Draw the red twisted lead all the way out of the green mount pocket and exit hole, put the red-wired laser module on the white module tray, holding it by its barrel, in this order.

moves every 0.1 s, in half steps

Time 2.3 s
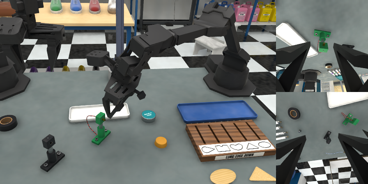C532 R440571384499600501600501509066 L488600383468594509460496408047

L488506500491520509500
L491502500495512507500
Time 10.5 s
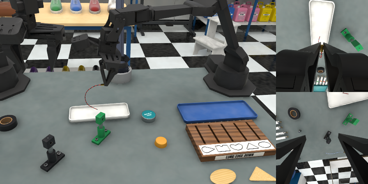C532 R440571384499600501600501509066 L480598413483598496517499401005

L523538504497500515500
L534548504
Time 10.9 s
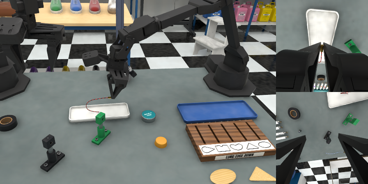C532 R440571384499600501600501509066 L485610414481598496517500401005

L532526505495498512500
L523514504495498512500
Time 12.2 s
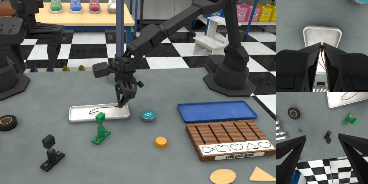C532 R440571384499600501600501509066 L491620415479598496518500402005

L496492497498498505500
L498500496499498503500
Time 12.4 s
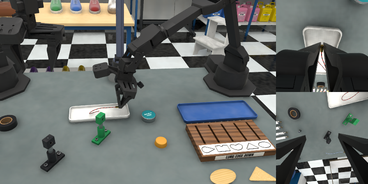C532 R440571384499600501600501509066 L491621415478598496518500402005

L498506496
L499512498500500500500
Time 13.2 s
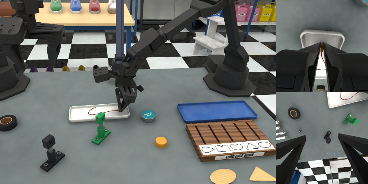C532 R440571384499600501600501509066 L491624416479598496517500402005

hold
L494480497497500504500
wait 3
L494480497498500505510
hold
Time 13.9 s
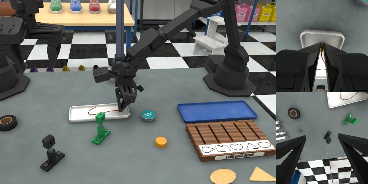C532 R440571384499600501600501509066 L491624416479598496517500402005

hold
L492480498
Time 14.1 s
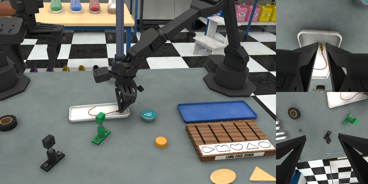C532 R440571384499600501600501509066 L491624415479598496517500402015

L492472498
L491450496497498506500
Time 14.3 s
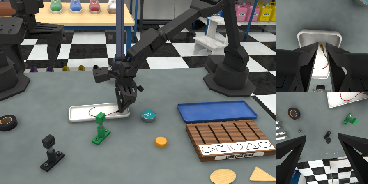C532 R440571384499600501600501509066 L491624415479598496517500402015

L490424494496498509526
L490390494
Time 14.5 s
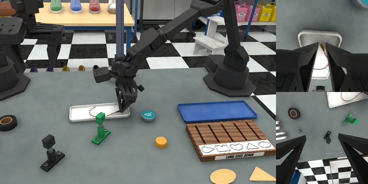C532 R440571384499600501600501509066 L492624416480598497518501402015

L489362492492500511540
L496350493494500510540
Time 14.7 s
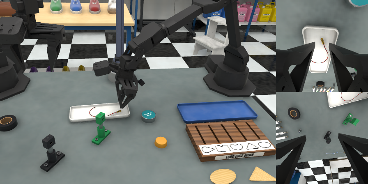C532 R440571384499600501600501509066 L492616415479598497518500402033

L500358496494500510533
L503378496
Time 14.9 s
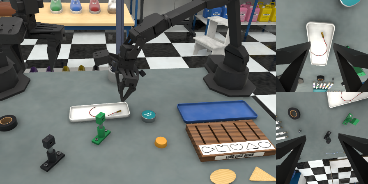C532 R440571384499600501600501509066 L492608416479598496518500402051

L502404495
hold
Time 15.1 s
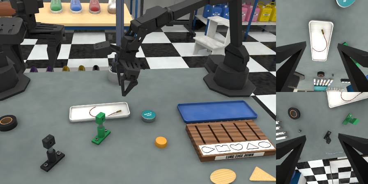C532 R440571384499600501600501509066 L493602416478598496518500402065

hold
hold
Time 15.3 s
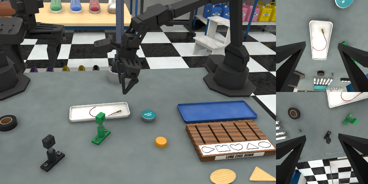C532 R440571384499600501600501509066 L493601416478598496518500402066

L494456494
hold
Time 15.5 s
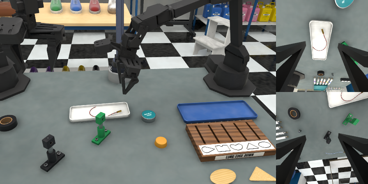C532 R440571384499600501600501509066 L493601416479598496518500402066

hold
hold
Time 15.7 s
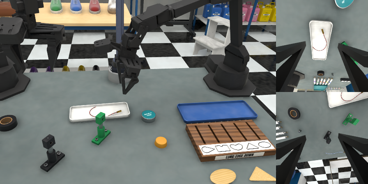C532 R440571384499600501600501509066 L493601416479598496518500402066

hold
hold
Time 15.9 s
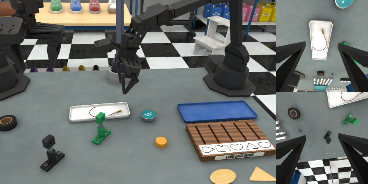C532 R440571384499600501600501509066 L493601416478598496518500402066

hold
hold
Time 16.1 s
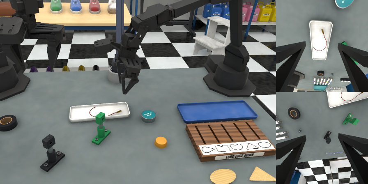C532 R440571384499600501600501509066 L493601416478598496518500402066

hold
hold
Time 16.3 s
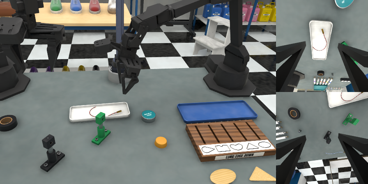C532 R440571384499600501600501509066 L493601416478598496518500402066

hold
hold
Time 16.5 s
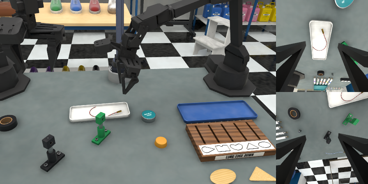C532 R440571384499600501600501509066 L493601416478598496518500402066

hold
hold
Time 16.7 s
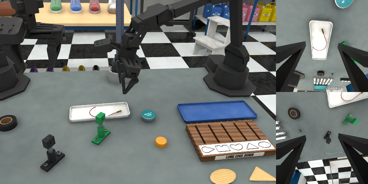C532 R440571384499600501600501509066 L493601416478598496518500402066

hold
hold
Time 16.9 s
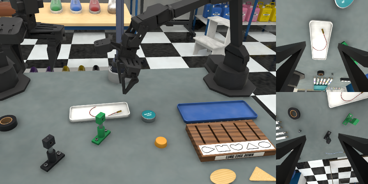C532 R440571384499600501600501509066 L493601416478598496518500402066

hold
hold
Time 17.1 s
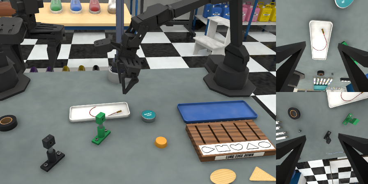C532 R440571384499600501600501509066 L493601416478598496518500402066

hold
hold
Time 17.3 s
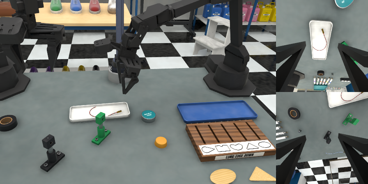C532 R440571384499600501600501509066 L493601416478598496518500402066

hold
hold
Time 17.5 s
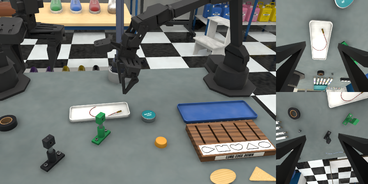C532 R440571384499600501600501509066 L493601416478598496518500402066

hold
hold
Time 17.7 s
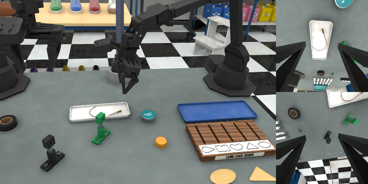C532 R440571384499600501600501509066 L493601416478598496518500402066

hold
hold
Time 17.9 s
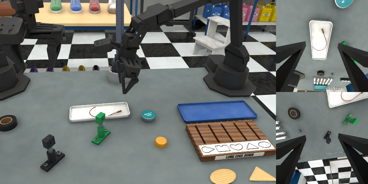C532 R440571384499600501600501509066 L493601416478598496518500402066

done
